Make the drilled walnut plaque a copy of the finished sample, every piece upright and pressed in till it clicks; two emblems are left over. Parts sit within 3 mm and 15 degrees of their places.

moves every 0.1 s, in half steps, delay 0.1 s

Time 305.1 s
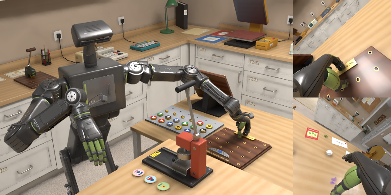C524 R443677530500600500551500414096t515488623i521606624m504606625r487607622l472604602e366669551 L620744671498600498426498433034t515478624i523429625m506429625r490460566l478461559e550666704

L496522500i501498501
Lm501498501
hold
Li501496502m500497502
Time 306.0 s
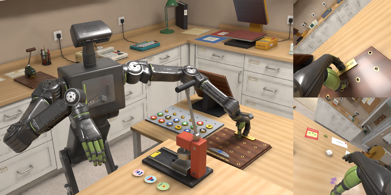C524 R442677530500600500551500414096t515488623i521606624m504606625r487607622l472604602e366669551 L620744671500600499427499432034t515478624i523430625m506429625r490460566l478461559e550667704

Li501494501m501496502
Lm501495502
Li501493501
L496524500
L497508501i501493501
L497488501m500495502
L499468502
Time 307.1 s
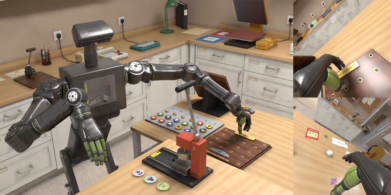C524 R444677530499600500551500414096t515488623i521606624m504606625r487607622l472604602e366669551 L620736671498600498426497433038t515478624i524425626m506425626r490460566l478461559e549663707

hold
hold
hold
hold
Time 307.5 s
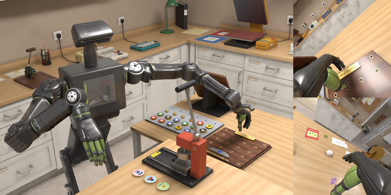C524 R443677530499600500551500414096t515488623i521606624m504606625r487607622l472604602e366669551 L619733671497600498426497433035t515478624i524428625m506428625r490460566l478461559e549663708

hold
L497496501e498514499
Le495524502
Le495524502
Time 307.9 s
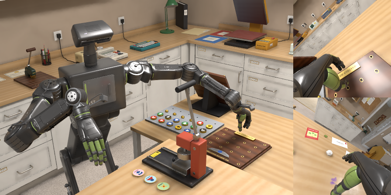C524 R443677530499600500551500414096t515488623i521606624m504606625r487607622l472604602e366669551 L619733671497600498426497433035t515478624i524428625m506428625r490460566l478461559e549664708

Le495524502
Le496524500
Le494528499
Le492532498
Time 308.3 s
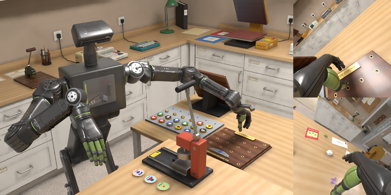C524 R443677530499600500551500414096t515488623i521606624m504606625r487607622l472604602e366669551 L619733671497600498426497433035t515478624i524428625m506428625r490460566l478461559e548669708

Le493532496
Le490540494
Le488542493
Le487542490
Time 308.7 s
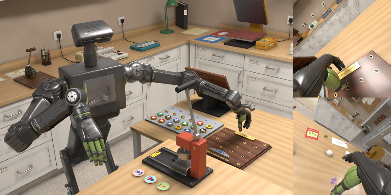C524 R443677530499600500551500414096t515488623i521606624m504606625r487607622l472604602e366669551 L619733671497600498426497433035t515478624i524428625m506428625r490460566l478461559e546676708

Le487544486
Le485546482
Le483548477
Le483546472
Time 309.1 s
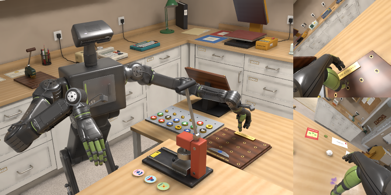C524 R443677530499600500551500414096t515488623i521606624m504606625r487607622l472604602e366669551 L619733671497600498426497433035t515478624i524428625m506428625r490460566l478461559e543685706

Le481546469
Le481544464
Le481542460
Le482538458
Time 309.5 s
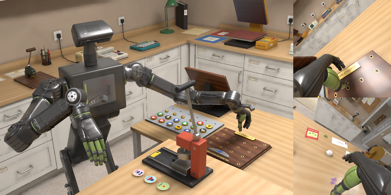C524 R443677530499600500551500414096t515488623i521606624m504606625r487607622l472604602e366669551 L619733671497600498426497433035t515478624i524428625m506428625r490460566l478461559e539695699

L499498502e487528463
Le491514479
hold
hold
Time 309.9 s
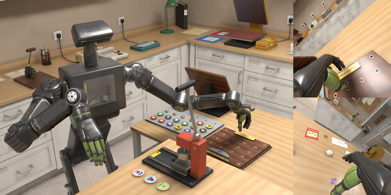C524 R443677530499600500551500414096t515488623i521606624m504606625r487607622l472604602e366669551 L619733671497600498426497432035t515478624i524428625m506428625r490460566l478461559e536701692

L495496502498502499500t500501500i500499500m500499500
L484496512t500508500i500493500m500492500
L469496526500504500500
L453496543500510500500
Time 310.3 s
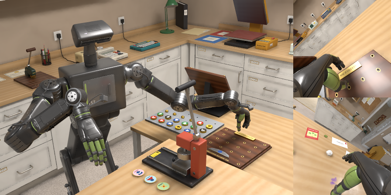C524 R443677530499600500551500414096t515488623i521606624m504606625r487607622l472604602e366669551 L617733673497600498426497433044t515482625i524424625m506424626r490460566l478461559e535702694

L439498555501518498500i500498500
L425498568501524498500
L416498577500528500500
L414496580500530500500
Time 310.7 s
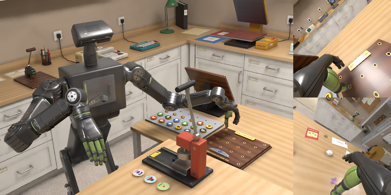C524 R443677530499600500551500414096t515488623i521606624m504606625r487607622l472604602e366669551 L604733686498600498416498445051t515486624i524421625m506420626r490460566l478461559e524708710

L413498582501530498500
L413500582501528498500e394508576
L414500580501528498500e390500569
L418502578501528498500e390494558
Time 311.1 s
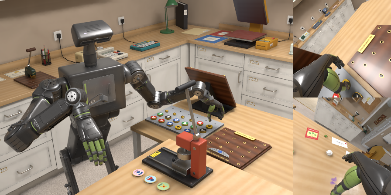C524 R443677530499600500551500414096t515488623i521606624m504606625r487607622l472604602e366669551 L587733701499600499407499462051t515486624i524421625m506420626r490460566l478461559e502713728

L423506572500526500500e391490547
L437510559500520500500
L452514544500514500500
L473516524
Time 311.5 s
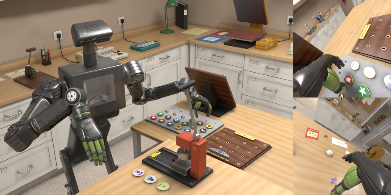C524 R443677530499600500551500414096t515488623i521606624m504606625r487607622l472604602e366669551 L570735718500600499402500482051t515486624i524421625m506420626r490460566l478461559e480711738

L491516509
L497510501500500500500
hold
hold
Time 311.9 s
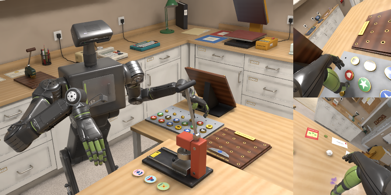C524 R443677530499600500551500414096t515488623i521606624m504606625r487607622l472604602e366669551 L567738720500600499401500484051t515486624i524421625m506420626r490460566l478461559e473710739

hold
hold
L500500500
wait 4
L500506500
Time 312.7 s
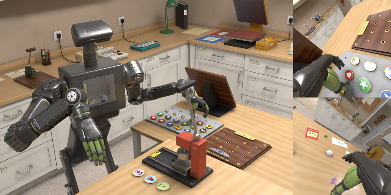C524 R443677530499600500551500414096t515488623i521606624m504606625r487607622l472604602e366669551 L567738720500600499401500484051t515486624i524421625m506420626r490460566l478461559e473710739

L503518499
L504528500500498500500
L504534500
L503530499
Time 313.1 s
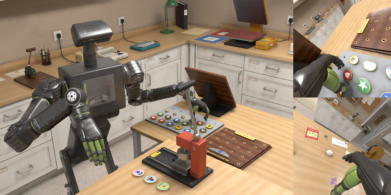C524 R443677530499600500551500414096t515488623i521606624m504606625r487607622l472604602e366669551 L568743720500600499401499483051t515486624i524421625m506420626r490460566l478461559e473712737

L500524500
L500516500
L500508500
L500502500
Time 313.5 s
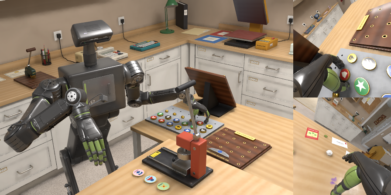C524 R443677530499600500551500414096t515488623i521606624m504606625r487607622l472604602e366669551 L569748720500600499401500483051t515486624i524421625m506420625r490460566l478461559e472713736

hold
hold
L498502499
L498504499501498498500
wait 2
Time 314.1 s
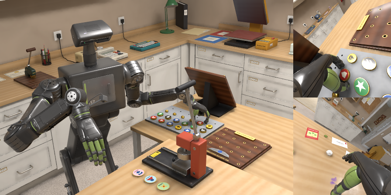C524 R443677530499600500551500414096t515488623i521606624m504606625r487607622l472604602e366669551 L569748720500600500401500483051t515486624i524421625m506420625r490460566l478461559e472714735

Lt501500500
hold
Lt501493500i500506500m500506500
Lt501488500i500512500m500512500
Li500512500m500512500
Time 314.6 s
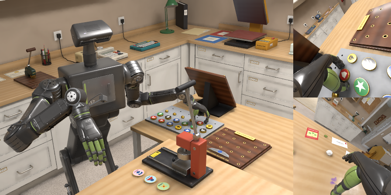C524 R443677530500600500551500414096t515488623i521606624m504606625r487607622l472604602e366669551 L569748720501600500402501482047t514485624i524424625m506423625r490460566l478461559e472714735

Lt501488500i500505500
Lt501500500i500500499m500502500
Lt501495499i500503499m500502499
Lt501489497i499506499m500505498r500500497l500500498
Lt501484497i499508499m500506498l501500497
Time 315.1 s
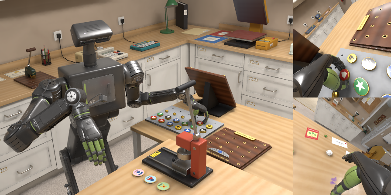C524 R443677530500600500551500414096t515488623i521606624m504606625r487607622l472604602e366669551 L569748720500600500402500482035t515481625i524431625m506431625r490460565l478461559e472714735

Lr500500497
Lt501484497m500507498r500500497l501499498
L501502503i499507498r500500497l501499498
L499492502l500500498
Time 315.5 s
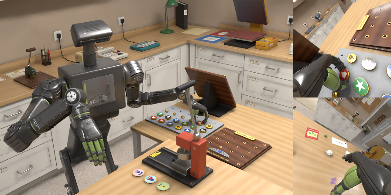C524 R443677530500600500551500414096t515488623i521606624m504606625r487607622l472604602e366669551 L569748720500600500402500482033t515480624i524432625m506432625r490460562l479460556e472714735

L500480500m500506498r500500497l500500498
L500464500
L503456495500502500500r500499497l500499498
L515450474
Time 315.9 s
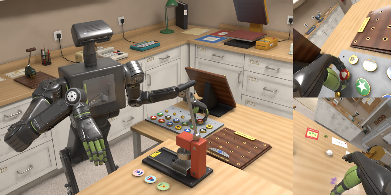C524 R443677530499600500551500414096t515488623i521606624m504606625r487607622l472604602e366669551 L569743720501600500402501482033t515480624i524432625m506432625r490460558l479460553e473713736

L527452448
L541462422500502500500r499499499l500499499
L553474406500504500500e593502477
L557484399e596500467
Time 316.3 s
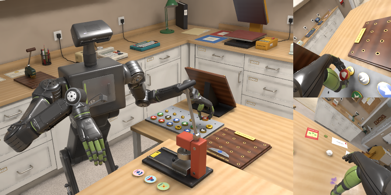C524 R443677530499600500551500414096t515488623i521606624m504606625r487607622l472604602e366669551 L576735707501600500401501484033t515480624i524432625m506432625r490458557l478459552e485713735

L555490398500502500500r500498499l500500499e593498456
L556494396500502500500e590496450
L556494396498504499500
L555496398
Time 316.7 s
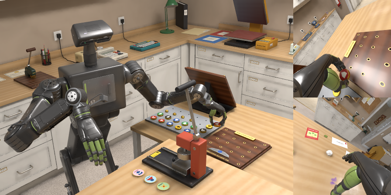C524 R443677530499600500551500414096t515488623i521606624m504606625r487607622l472604602e366669551 L589733684500600500401500486033t515480624i524432625m506432625r490457556l478458551e505712726

L555496398498502499500
L553496401500502500500
L549496408500504500500
L540498424
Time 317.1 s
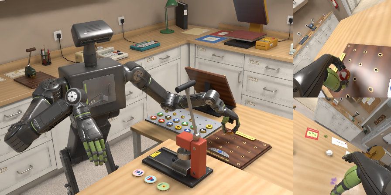C524 R443677530499600500551500414096t515488623i521606624m504606625r487607622l472604602e366669551 L602733662500600500401500487033t515480624i524432625m506432625r490457556l478458551e522710711

L530500441
L517502461
L507502479
L500500491
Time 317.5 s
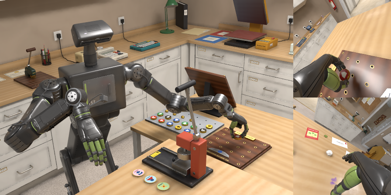C524 R443677530499600500551500414096t515488623i521606624m504606625r487607622l472604602e366669551 L608734651500600500401500488033t515480624i524432625m506432625r490457556l478458551e530707699

hold
hold
L497498501498500499500
hold
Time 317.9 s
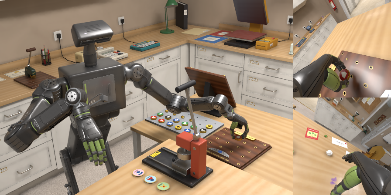C524 R443677530499600500551500414096t515488623i521606624m504606625r487607622l472604602e366669551 L608734650500600500401500489033t515480624i524432625m506432625r490457556l478458551e530707698

hold
hold
L497496501
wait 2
L500512500501498498500
L501530498
L501536498500498500500
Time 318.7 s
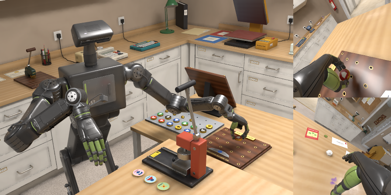C524 R443677530499600500551500414096t515488623i521606624m504606625r487607622l472604602e366669551 L608735650501600500401501488033t515480624i524432625m506432625r490457556l478458551e529708698

L500532500
L498526499
L497520501
L497512501
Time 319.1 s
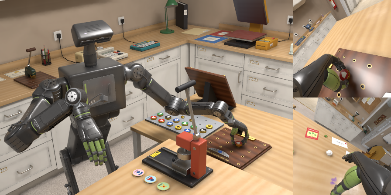C524 R443677530499600500551500414096t515488623i521606624m504606625r487607622l472604602e366669551 L609743649500600500401500487033t515480624i524432625m506432625r490457556l478458551e528710697

L497508501
hold
hold
hold
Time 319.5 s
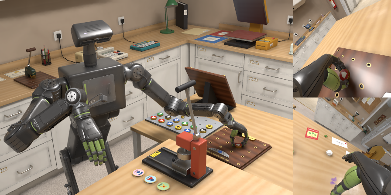C524 R443677530499600500551500414096t515488623i521606624m504606625r487607622l472604602e366669551 L609746649501600500401500487033t515480624i524432625m506432625r490457556l478458551e527710697

hold
Lt502488498i499505499m500505498
Lt501496500i500502500m500502500
Lt500501500i500499500m500499500
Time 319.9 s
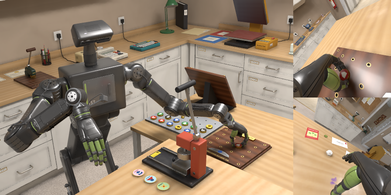C524 R443677530499600500551500414096t515488623i521606624m504606625r487607622l472604602e366669551 L609746649500600500401500487033t515480624i524432625m506432625r490457556l478458551e527710697

L499498502t499503500i500497500m500497500
Lt500505500i500495500m500495500
Lt500505500i500492500m500491500r500502504l501501504
Lt500502500i500494500m500493500l500501503
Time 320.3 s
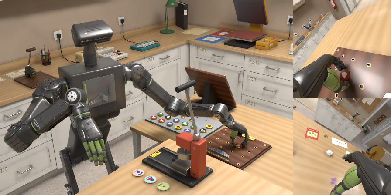C524 R443677530499600500551500414096t515488623i521606624m504606625r487607622l472604602e366669551 L609746649501600500401501487042t515484625i524428625m506428625r490457556l478458551e527710697

Lt500499500m500496500r500502507l501502505
L497496501r500501504l500501503
L497488501r500500504l500500503
L497480501r500500502l500500503
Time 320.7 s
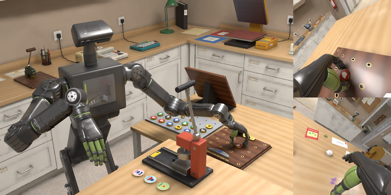C524 R443677530499600500551500414096t515488623i521606624m504606625r487607622l472604602e366669551 L609746649501600500401500487047t515485625i524423625m506422625r490459562l478460556e527710697

L493478501r500500502l500500502
L487482499r500500502
L474490497501500503500l501500501
L465496497500500504500r500501501e495504509
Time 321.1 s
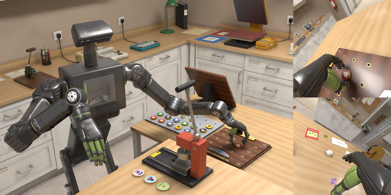C524 R443677530499600500551500414096t515488623i521606624m504606625r487607622l472604602e366669551 L607742649500600500401500487047t515484625i524423625m506422625r490459565l478460558e527710697

L468500496500500504500
L478502499500500504500
L487508499
L496510500
